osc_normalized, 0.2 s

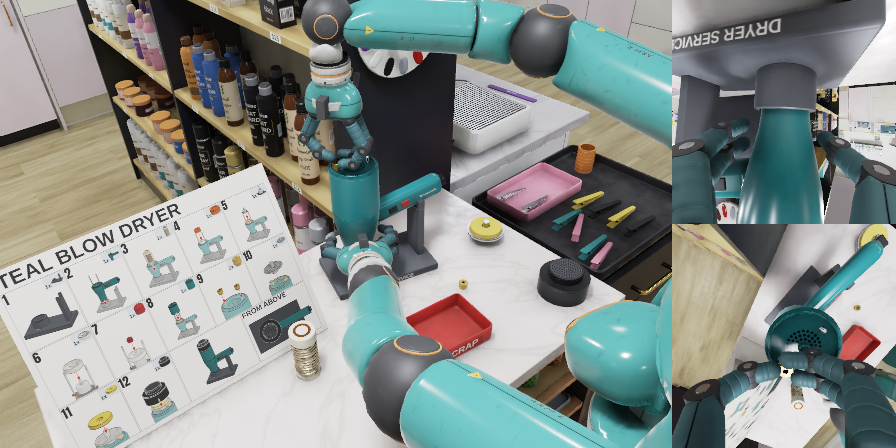R 592 -299 246, 1 0 -100, -100 -6 -1, 3, tips 0 -12 129, 12 4 127, -12 14 131. L 571 -312 85, 50 -80 -34, 85 53 1, 74, tips 0 46 145, 12 -45 146, -12 -46 147. Base. Camera 197 410 735, 40 -69 -60, -89 -45 -8

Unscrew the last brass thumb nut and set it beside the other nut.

[0.016, 0.004, 0.001, -0.011, -0.003, 0.707, 1.00, 0.000, -0.002, 0.006, 0.000, 0.005, 0.010, 0.000, 0.008, 0.005, 0.000, 0.000, 0.000, 0.000, 0.000, 0.000, -0.18, 0.000, 0.000, 0.000, 0.000, 0.000, 0.000, 0.000, 0.000, 0.000, 0.000, 0.000, 0.000]
